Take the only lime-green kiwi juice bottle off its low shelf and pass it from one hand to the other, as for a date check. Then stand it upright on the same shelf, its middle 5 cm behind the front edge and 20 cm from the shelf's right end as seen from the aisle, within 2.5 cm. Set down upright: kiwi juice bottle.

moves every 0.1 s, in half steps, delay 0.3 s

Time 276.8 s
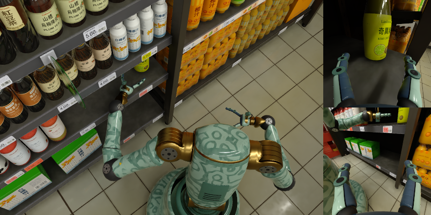C564 R585825393402510514515502599083t500450596i500549597e637825324 L482803433536504593593500464083t500550596i500451597e466809330

hold
hold
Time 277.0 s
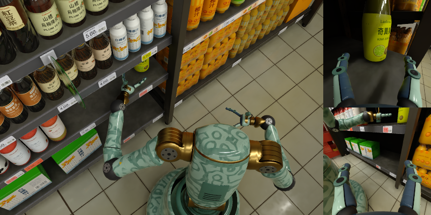C564 R585825393402510514515502599083t500450596i500549597e637825324 L482803433535503594594500465083t500550596i500451597e466810330

L499498496
hold
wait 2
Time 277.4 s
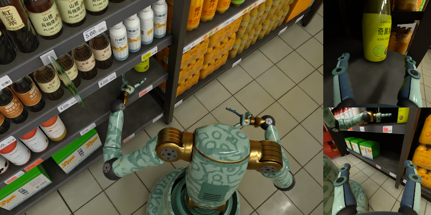C564 R585825393402510514515502599083t500450596i500549597e637825324 L482803433535503594594500465083t500550596i500451597e466810330

L507498519
L513500542e479482545
L519502555
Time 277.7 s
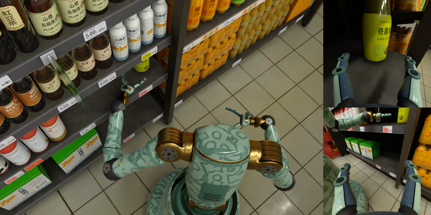C564 R585825393402510514515502599083t500450596i500549597e637825324 L482803433535503594594500465083t500550596i500451597e466810330

L522500560
L525500562
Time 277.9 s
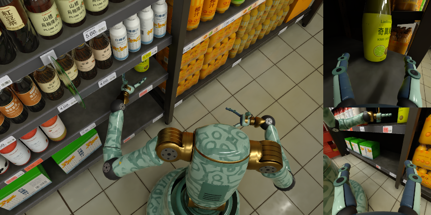C564 R585825393402510514515502599083t500450596i500549597e637825324 L482803435535503594594500465083t500550596i500451597e466809332

L524500560e499490566
L519500547e514512552
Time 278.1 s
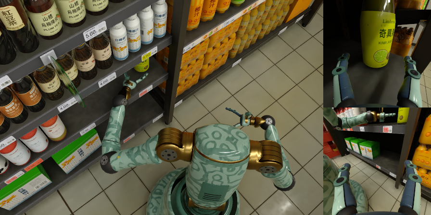C564 R585825393402510514515502599083t500450596i500549597e637825324 L484804441535503594594500465083t500550596i500451597e463807338

L514498531e518516537
L508498514e511508520
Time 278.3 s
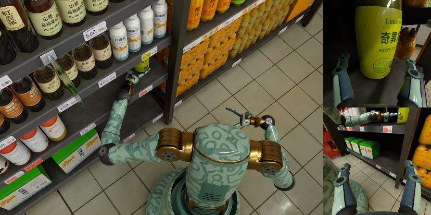C564 R585825393402510514515502599083t500450596i500549597e637825324 L487804448535503594594500465083t500550596i500451597e461804345

L503498503e504502509
Le501502504
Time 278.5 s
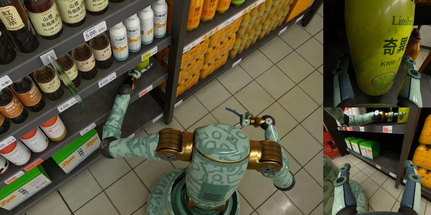C564 R585825393402510514515502599083t500450596i500549597e637825324 L489804454535503594594500465083t500550596i500451597e462805351

Lt500496500i500505500
Lt500495500
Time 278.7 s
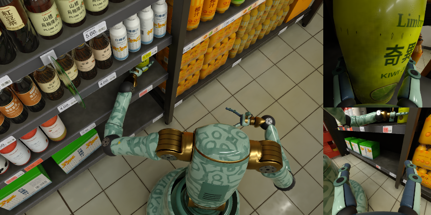C564 R585825393402510514515502599083t500450596i500549597e637825324 L490804456535503594594500465083t500550596i500451597e464806353

Lt500495500i500505500
Lt500496500i500504500
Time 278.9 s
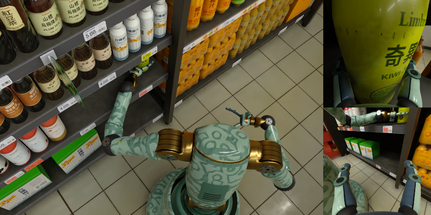C564 R585825393401510514515502599083t500450596i500549597e637825324 L490804456535503594594500465083t500550596i500451597e464806353

Lt500496500i500504500
Li500504500
